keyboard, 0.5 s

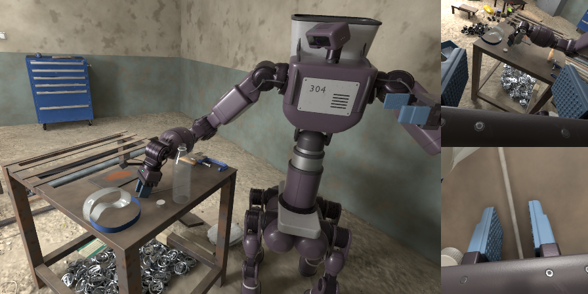R -263 559 856, -31 93 -19, -53 -1 85, 32. L 437 120 615, -97 7 22, 21 -8 97, 94. Camera 577, 3 38 92, 100 -7 0

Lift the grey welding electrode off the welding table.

R> f4 x32
